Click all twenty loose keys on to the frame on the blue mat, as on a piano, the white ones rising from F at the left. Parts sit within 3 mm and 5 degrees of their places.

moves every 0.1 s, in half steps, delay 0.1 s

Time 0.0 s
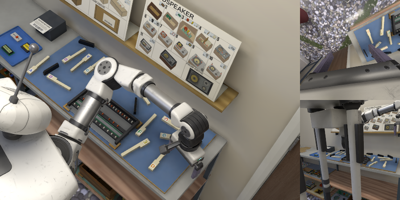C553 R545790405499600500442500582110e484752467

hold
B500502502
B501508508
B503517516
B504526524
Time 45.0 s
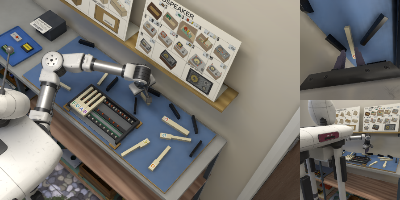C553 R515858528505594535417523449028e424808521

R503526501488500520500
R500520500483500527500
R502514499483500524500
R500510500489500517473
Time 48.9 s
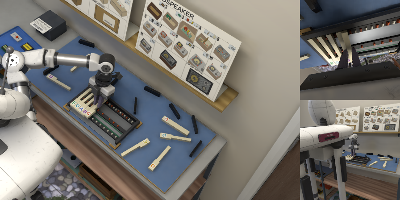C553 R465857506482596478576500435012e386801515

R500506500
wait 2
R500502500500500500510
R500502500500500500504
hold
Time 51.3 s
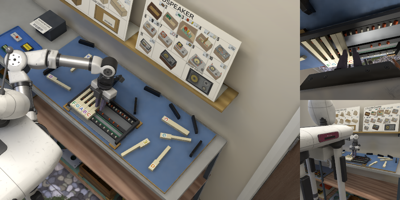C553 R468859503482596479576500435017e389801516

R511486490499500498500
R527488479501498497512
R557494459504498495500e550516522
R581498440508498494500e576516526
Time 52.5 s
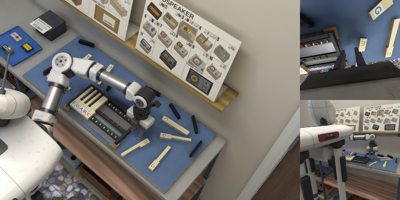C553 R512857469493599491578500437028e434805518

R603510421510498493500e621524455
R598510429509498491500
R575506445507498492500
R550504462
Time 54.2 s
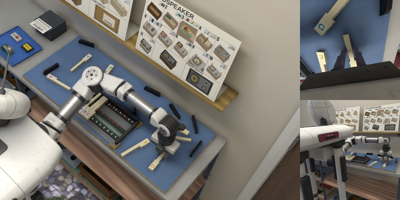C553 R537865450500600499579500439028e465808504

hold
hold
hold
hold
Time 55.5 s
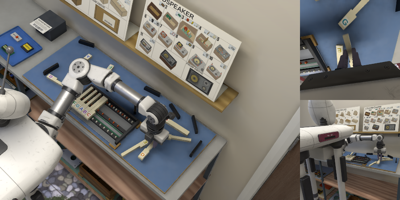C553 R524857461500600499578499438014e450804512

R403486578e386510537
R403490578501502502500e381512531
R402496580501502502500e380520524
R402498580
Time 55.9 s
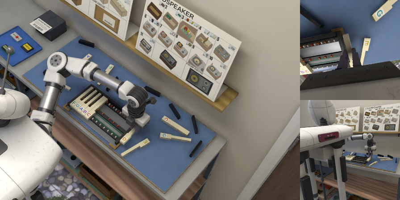C553 R505854476500600499578499437014e427806520

R402500580498502501500
R403502578500502500500
R407506573
R419510565501502502500e396500478
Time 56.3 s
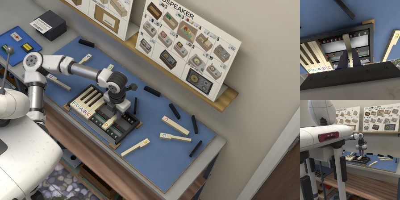C553 R485854492500600499577499436014e402811522

R442512548e423490477
R464510530501502502500
R484508513
hold
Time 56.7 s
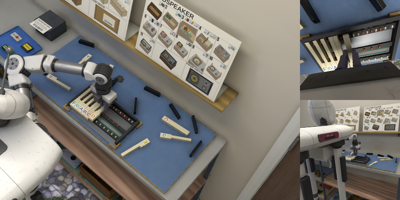C553 R473856502500600499576499435014e386812519

hold
hold
R501502502
R501508502
R501514502
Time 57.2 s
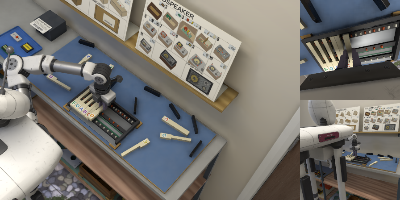C553 R472857503500600499576500435014e385813519

R500518500
R500518500
R498518501
R500520500
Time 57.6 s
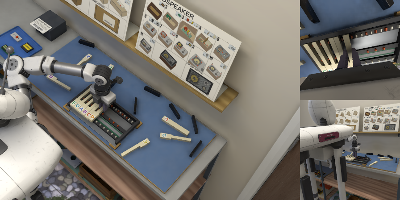C553 R472860503500600499576500435014e385814519

R499520498
R498518501
hold
hold
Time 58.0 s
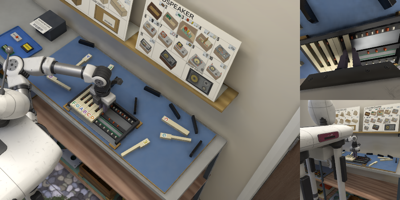C553 R472861503500600499576499435014e384814519

R500510500500500500510
R500504500500500500503
R500502500
hold
hold
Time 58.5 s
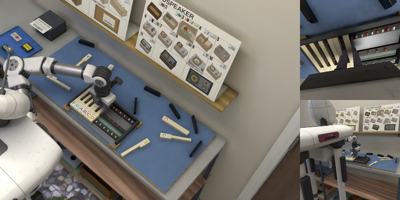C553 R472861503500600499576499435017e384815519

hold
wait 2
R500486500
R502476499
R510476488
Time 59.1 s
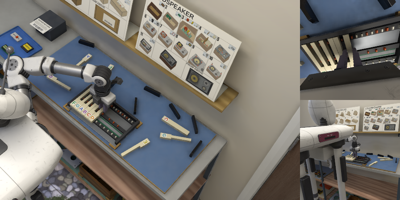C553 R472860503500600499576499435017e384814519

R519488472500504500511
R539494446500508500500
R556496421500512500500
R569498403500514500500
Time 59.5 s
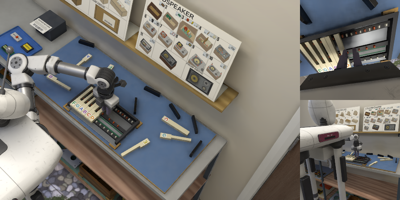C553 R477857496500600499573499432017e389811520

R573500394500516500500
R577500392500516500500e624476501
R577500392500516500500e630480493
R574506396499514498500e626490486
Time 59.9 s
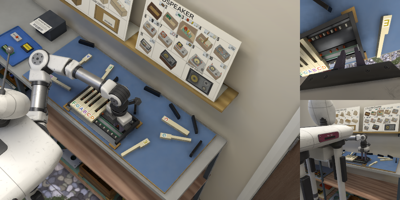C553 R494857472499600500565500424028e418804520

R565510405499514498500e622518488
R549512429500510500500e596528490
R533512456500506500500
R516506478
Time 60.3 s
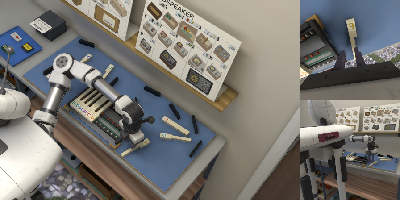C553 R504859458499600500559501419028e436806518

R505502493499502498500
hold
hold
R500500500
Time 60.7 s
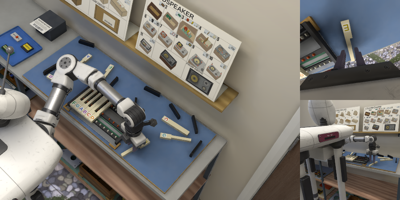C553 R505859456500600500558500419028e439807517

R500502500
R500508500
R500516500
R500524500
R498524501
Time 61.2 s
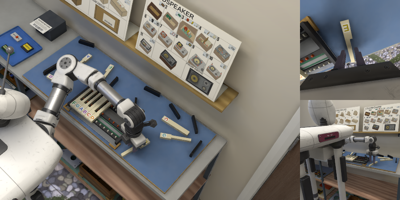C553 R505862456500600499558500419028e439808518

R498520501
R501512502500500500472
hold
hold
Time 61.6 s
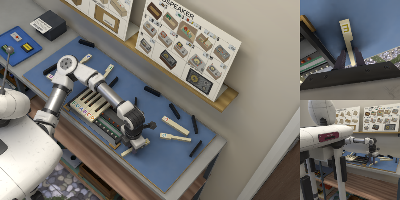C553 R505865456500600499558500419028e439809518

hold
hold
hold
hold
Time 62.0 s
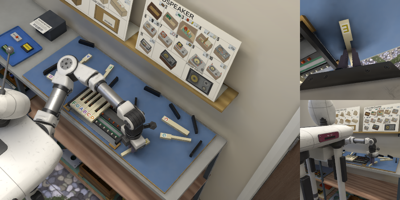C553 R505865456500600499558500419013e439809518

hold
R498496501500502500500
R497486504500508500500
R492474511500522500500
R488460520500540500500
R480460531500558500500
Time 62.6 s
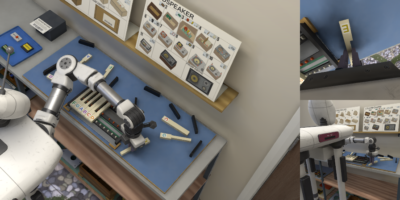C553 R504862458500600499550500413013e437809519

R475466538500574500500
R470480543500584500500
R469492545500592500500e452520516
R469500548500594500500e441496508
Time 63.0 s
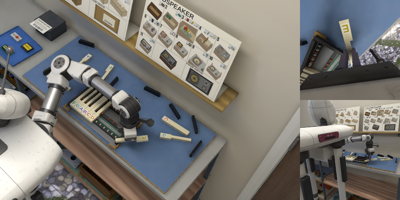C553 R500856464500600499508499400013e432813521

R469500548500594500500e442494505
R468500546500594500500e438490503
R469500548500594500500e446508505
R469500548503594501500e445498502
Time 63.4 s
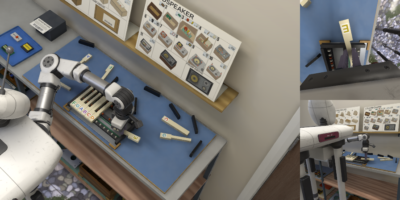C553 R494856474500600499446499416013e420813523

R469500548500594500500e444500500
R468500546500594500500e440496497
R469500548500596500500e441494495
R470500547502596499500e451506496
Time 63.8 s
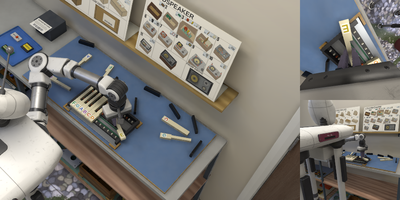C553 R487856483500600499406500465013e408813524

R469500548500594500500e450504495
R469502545500592500500e451500492
R471502544501588502500e452490489
R476504535503574501500e465502493
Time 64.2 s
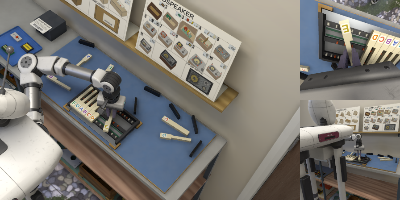C553 R481856493500600499404500529013e398814522

R483504527500552500500e473506496
R490502514500532500500e482498496
hold
R500500500
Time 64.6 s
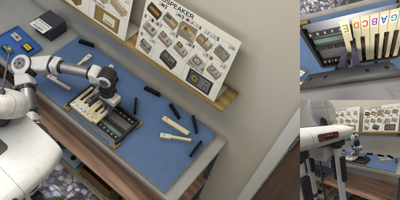C553 R477856499500600499424500565013e391813521

hold
hold
R499502498
R499508498
R497514499
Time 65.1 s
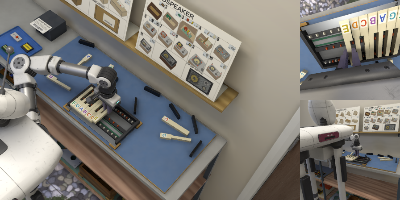C553 R477857498500600499424500565013e392813521

R498518501
R500518500
R500518500
R500520500
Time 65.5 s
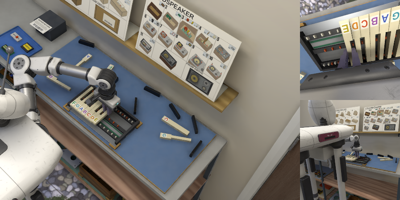C553 R477860498500600499424500565013e391815522

R500520500
R500518500
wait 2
R500510500500500500510
R500502500500500500504
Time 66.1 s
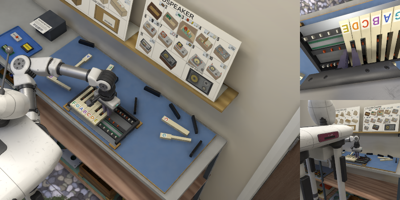C553 R477861498500600499424500565013e391816522

hold
R500500500
hold
hold
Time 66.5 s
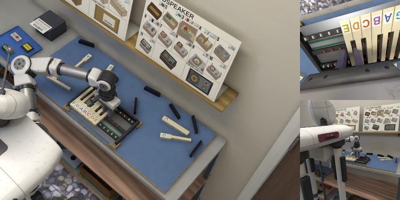C553 R477861498500600499424500565022e391816522

hold
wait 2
R500488500
R499476503
R498476514502498499500
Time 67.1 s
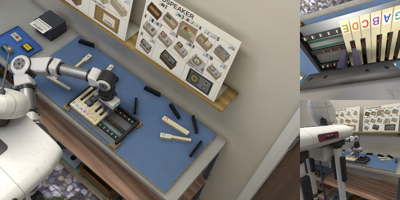C553 R477861498500600499424500565017e391815522

R496488531503496496511
R494496562504492495500
R490498589506490495500
R486498611510488493500
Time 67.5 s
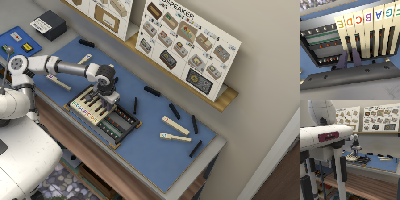C553 R476857505502600501422500563017e389815521

R485500623511486492500
R485502627511486492500
R487504626512486494500
R486508620512486494500
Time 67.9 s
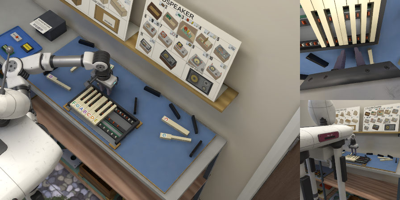C553 R474857528506600508417501556028e382818519

R488510610512488494500
R490510584511490494500
R493506556507494496500
R498502526
